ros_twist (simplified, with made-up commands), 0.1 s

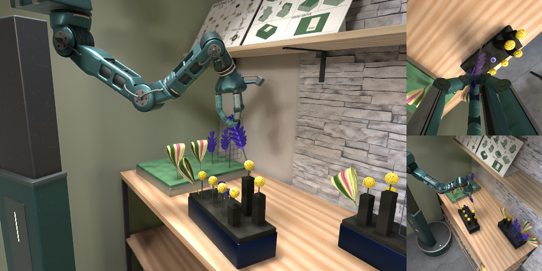R 240 -539 349, 3 -10 -99, -97 22 -5, 2, tips 0 -11 152, 7 4 152, -7 4 153. Base. Camera -569 -897 489, 85 49 -21, 50 -86 1

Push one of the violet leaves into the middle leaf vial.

twist: {linear: {x: -0.021, y: 0.015, z: -0.002}, angular: {x: 0.29, y: -0.16, z: -0.23}}
gripper: {position: 0.000}
thumb: {thumb_x: 0.000, thumb_y: 0.000, thumb_z: 0.000}
index: {index_x: 0.000, index_y: 0.000, index_z: 0.000}
middle: {middle_x: 0.000, middle_y: 0.000, middle_z: 0.000}
cmd_vel: {linear: {x: 0.000, y: 0.000}, angular: {z: 0.00}}
